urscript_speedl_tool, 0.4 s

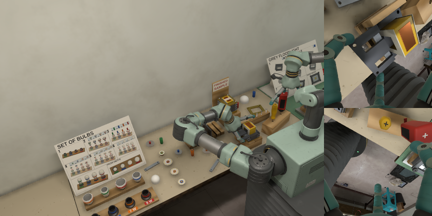R 553 1070 1294, 0 100 0, 90 0 44, 142, tips 0 -112 126, 62 35 146, -61 35 146. L 296 1230 1233, 45 86 22, 77 -50 38, 136, tips 0 112 126, 54 -24 148, -53 -24 148. Base. Camera 1344, -7 63 77, 99 12 0

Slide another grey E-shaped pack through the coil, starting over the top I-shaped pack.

speedl(in_tool([0.000, 0.000, 0.000, 0.00, 0.00, 0.00]), a=5) # right
rq_move(0) # right
set_thumb([0.000, 0.000, 0.000]) # right
set_index([0.000, 0.000, 0.000]) # right
set_middle([0.000, 0.000, 0.000]) # right
speedl(in_tool([0.000, 0.007, 0.010, 0.01, -0.02, -0.03]), a=5) # left
rq_move(38) # left
set_thumb([0.000, 0.000, 0.000]) # left
set_index([0.000, 0.000, 0.000]) # left
set_middle([0.000, 0.000, 0.000]) # left
set_base([0.000, 0.000, 0.000])
